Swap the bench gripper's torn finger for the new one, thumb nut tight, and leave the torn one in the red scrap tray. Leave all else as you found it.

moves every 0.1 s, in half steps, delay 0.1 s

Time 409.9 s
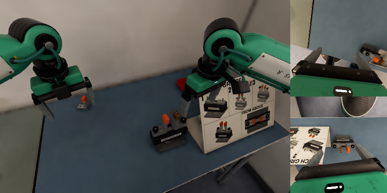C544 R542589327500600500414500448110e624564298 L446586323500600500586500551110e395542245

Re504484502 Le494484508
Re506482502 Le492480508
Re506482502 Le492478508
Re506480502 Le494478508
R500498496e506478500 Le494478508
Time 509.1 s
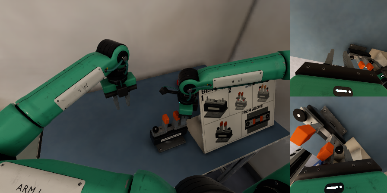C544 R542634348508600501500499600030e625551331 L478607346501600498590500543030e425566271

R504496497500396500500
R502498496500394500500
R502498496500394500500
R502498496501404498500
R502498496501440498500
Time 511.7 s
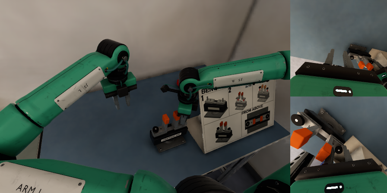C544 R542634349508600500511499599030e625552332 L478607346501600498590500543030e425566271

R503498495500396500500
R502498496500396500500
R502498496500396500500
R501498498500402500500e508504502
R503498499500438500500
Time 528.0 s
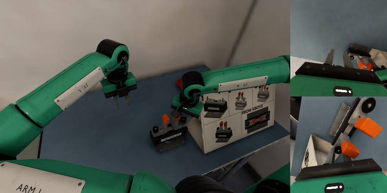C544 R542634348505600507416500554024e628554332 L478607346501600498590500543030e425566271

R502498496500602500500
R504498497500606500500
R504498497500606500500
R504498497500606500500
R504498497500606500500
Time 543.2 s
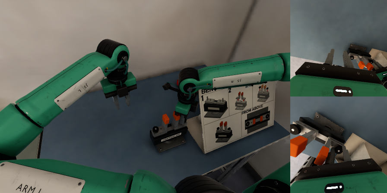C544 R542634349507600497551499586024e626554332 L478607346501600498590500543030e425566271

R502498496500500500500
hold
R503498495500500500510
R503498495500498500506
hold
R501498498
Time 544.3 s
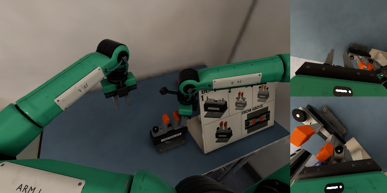C544 R542634348508600500501500600030e626555332 L478607346501600498590500543030e425566271

R504498497502396501500
R502498496502396501500
R502498496500394500500
R503498499501402498500
R504498497500440500500
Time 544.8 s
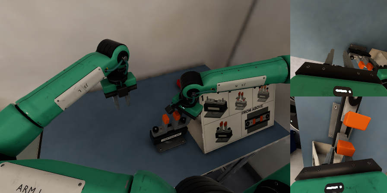C544 R542634348505600507417500556030e628555333 L478607346501600498590500543030e425566271

R502498496500480500500
hold
R501498498500500500470
hold
hold
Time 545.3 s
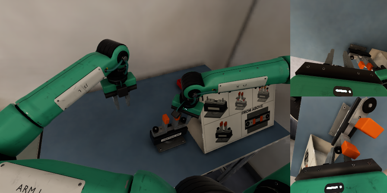C544 R542634348504600507412500548025e629556333 L478607346501600498590500543030e425566271

hold
R502498496500508500500
R502498496500546500500
R502498496500584500500
R502498496500602500500
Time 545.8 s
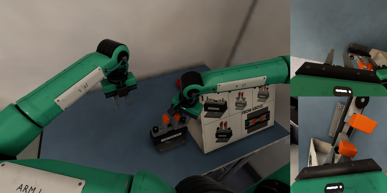C544 R542634348506600506433500574025e627555332 L478607346501600498590500543030e425566271

R504498497500604500500
R504498497500606500500e486498497
R504498497500604500500
R504498497500604500500
R504498497500598500500
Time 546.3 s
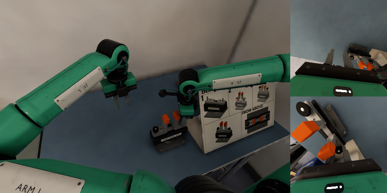C544 R541634349508600499526499597025e625554332 L478607346501600498590500543030e425566271

R504498497500562500500
hold
R503498495
hold
R503498495500500500510
R503498495500500500505
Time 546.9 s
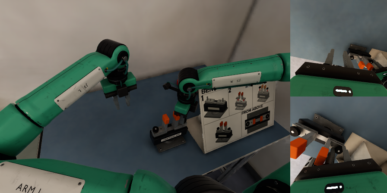C544 R541634349507600497551499586025e625554332 L478607346501600498590500543030e425566271

hold
hold
R501498498502492501500
R503498499502454501500
R504498497500414500500
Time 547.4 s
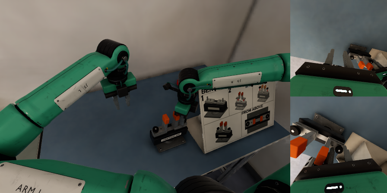C544 R542635349507600498546499589030e626554332 L478607346501600499590500543030e425566271

R502498496500398500500
R500498496500396500500e498500499
R502498496500396500500
R502498496500394500500
R504498497500394500500
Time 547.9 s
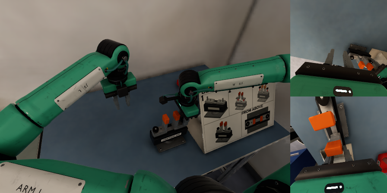C544 R542634348507600504453500588030e627555332 L478607346501600498590500543030e425566271

R503498499500404500500
R502498496500440500500
hold
hold
R501498498500500500470
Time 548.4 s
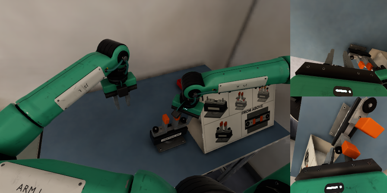C544 R542634348504600507413500549030e629556333 L478607346501600498590500543030e425566271

hold
hold
hold
R504498497500508500500
R504498497500546500500
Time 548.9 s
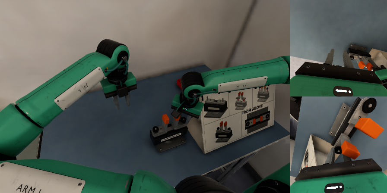C544 R542634348504600507413500549025e629556333 L478607346501600498590500543030e425566271

R503498499500584500500
R503498499500602500500
R504498497500598500500
R504498497500562500500
R504498497500522500500
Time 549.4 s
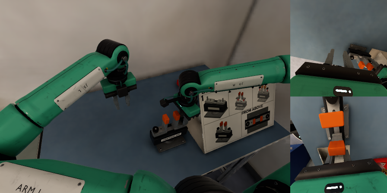C544 R541634349508600503470499595025e626555332 L478607346501600498590500543030e425566271

hold
hold
R504498497500544500500
R504498497500588500500
R504498497500602500500e490494497
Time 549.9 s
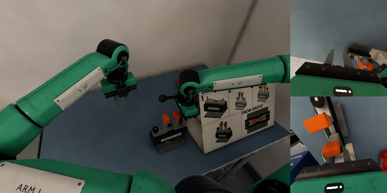C544 R541634349508600501497499600025e626555332 L478607346501600498590500543030e425566271

R504498497500596500500
R505498496500560500500
R505498496500522500500
hold
hold
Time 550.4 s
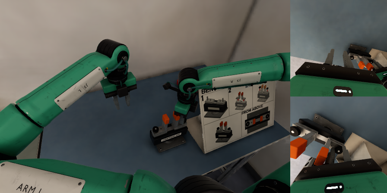C544 R541635349507600497551499586025e625553332 L478607346501600498590500543030e425566271

R503498495500498500510
R503498495500498500505
hold
hold
R501498498500492500500
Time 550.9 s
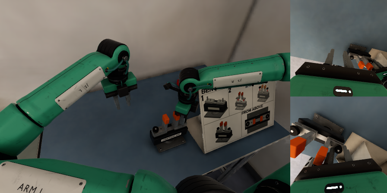C544 R542635349507600497551499586030e625554332 L478607346501600499590500543030e425566271

R503498499500456500500
R502498496500416500500
R503498495500398500500
R502498496500396500500
R502498496502396501500
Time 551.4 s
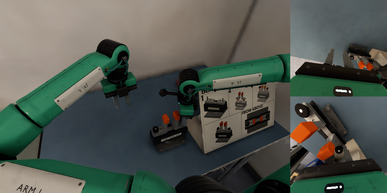C544 R542634348508600501491500600030e626555332 L478607346501600498590500543030e425566271

R502498496502394501500
R502498496500394500500
R504498497500402500500
R504498497500440500500
hold
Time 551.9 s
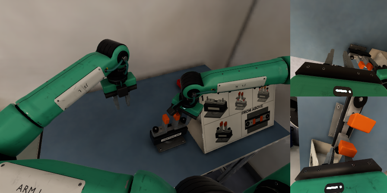C544 R542634348504600507414500552030e629556333 L478607346501600498590500543030e425566271

R501498498501498498500
R501498498500500500470
R501498498500500500500
hold
hold
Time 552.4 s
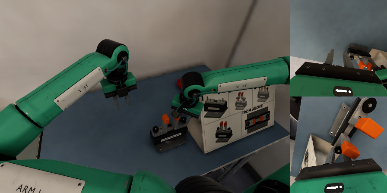C544 R542634348504600507413500549025e629556333 L478607346501600498590500543030e425566271

R504498497500508500500
R504498497500542500500
R503498499500578500500e484494496
R503498499500596500500
R504498497500600500500
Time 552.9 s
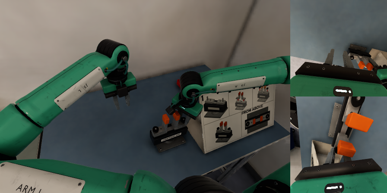C544 R541634348507600505438500579025e627555332 L478607346501600499590500543030e425566271

R504498497500600500500
R504498497500594500500
R504498497500560500500
hold
hold
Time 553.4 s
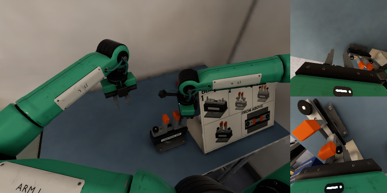C544 R541635349508600500506499600025e626555332 L478607346501600498590500543030e425566271

R502498496500502500500
R502498496500506500500
R502498496500526500500
R502498496500546500500
R502498496500554500500
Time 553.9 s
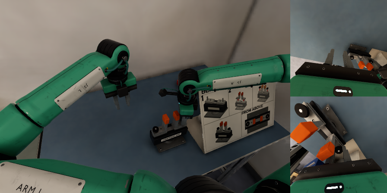C544 R542635349508600499519499598025e625555332 L478607346501600498590500543030e425566271

R502498496502552501500
R502498496502534501500
R502498496500514500500
hold
hold
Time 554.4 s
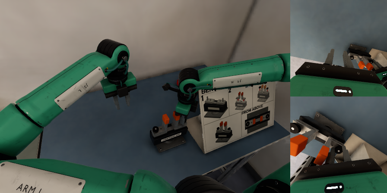C544 R542635349507600498546499589024e626554332 L478607346501600498590500543030e425566271

R502498496500504500510
R502498496500502500506
hold
hold
R502492496
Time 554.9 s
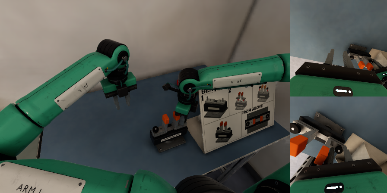C544 R542635349507600497547499588030e626554332 L478607346501600498590500543030e425566271

R501480498500498500500
R501462498500482500500
R504448497500458500500
R503432495500448500500
R504414493500458500500
